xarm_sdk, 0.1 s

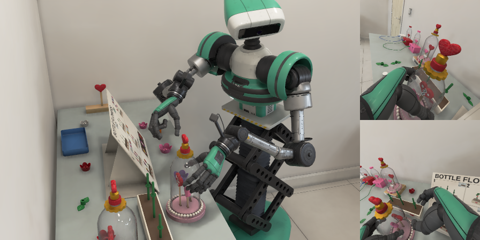R 572 99 243, 25 63 -74, 93 -36 0, 45, tips 15 17 124, 24 77 125, 6 77 125, -10 40 66, -22 39 60. L 589 222 146, 60 -53 -59, -66 -75 0, 96, tips 17 11 123, 23 -106 123, 4 -103 124, -14 -102 121, -28 -110 98. Base. Camera 1321 1070 896, -57 -69 -44, -77 64 0
right.set_servo_cartesian([572.0, 99.4, 243.0, -179.9, -42.5, 68.5])
right.set_gripper_position(403)
right.move_thumb(15.2, 16.7, 124.2)
right.move_index(23.7, 77.1, 125.4)
right.move_middle(6.0, 77.2, 125.1)
right.move_ring(-9.9, 40.3, 66.0)
right.move_little(-21.6, 39.2, 59.8)
left.set_servo_cartesian([589.3, 222.4, 145.6, 180.0, -53.7, -41.5])
left.set_gripper_position(850)
left.move_thumb(16.6, 10.5, 123.3)
left.move_index(22.7, -106.3, 122.8)
left.move_middle(3.6, -103.2, 123.7)
left.move_ring(-13.8, -101.5, 121.3)
left.move_little(-27.9, -110.3, 97.9)
base.move(0.0, 0.0, 0.0)

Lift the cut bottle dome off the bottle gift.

right.set_servo_cartesian([572.1, 99.5, 243.0, -179.9, -42.5, 68.5])
right.set_gripper_position(410)
right.move_thumb(15.4, 16.6, 124.2)
right.move_index(23.8, 77.3, 125.4)
right.move_middle(6.0, 77.4, 125.1)
right.move_ring(-9.4, 40.3, 65.8)
right.move_little(-21.2, 38.9, 60.4)
left.set_servo_cartesian([589.5, 222.5, 145.6, 180.1, -53.7, -41.5])
left.set_gripper_position(743)
left.move_thumb(17.0, 0.9, 125.4)
left.move_index(22.6, -103.7, 124.1)
left.move_middle(3.7, -99.5, 123.9)
left.move_ring(-13.8, -95.9, 122.5)
left.move_little(-27.8, -110.3, 97.9)
base.move(-0.1, -0.1, 0.0)
